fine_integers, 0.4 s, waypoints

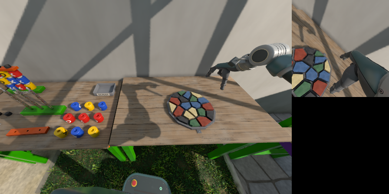R 624 -311 199, 0 0 -100, 94 35 0, 96, tips 15 -13 123, 24 104 125, 6 106 125, -10 40 66, -21 39 60. Base. Camera 131 7 549, 66 10 -74, 15 -99 0
62365,-31147,19879,-17933,-25755,-30,9600,1455,-1260,12273,2388,10396,12492,630,10630,12547,-957,4031,6637,-2115,3927,5971,0,0,0

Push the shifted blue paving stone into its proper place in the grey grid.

done
